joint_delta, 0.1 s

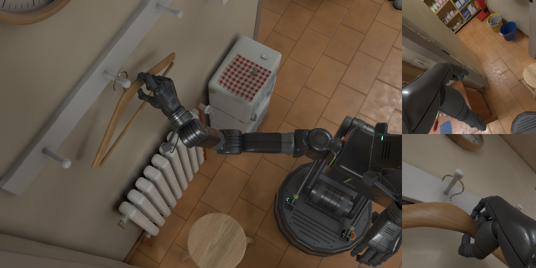R joints 99 60 -15 72 -57 -56 50, 318 -767 1454, -2 -100 -2, -31 -1 95, 21, tips 17 23 107, 17 72 108, 6 45 63, -10 43 56, -22 42 51. L joints 170 -9 -103 28 126 -115 41, 360 -27 1393, -9 0 -100, -100 0 9, 96, tips 15 12 123, 21 -106 124, 4 -106 125, -13 -107 122, -28 -104 102. Torso joints 191. Camera 661 -285 2447, -28 -22 -93, -52 85 -5

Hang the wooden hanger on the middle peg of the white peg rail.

R480507508513505492505485t501516493i503485494m500500500r500500499l501499501 L500501500501500500500500
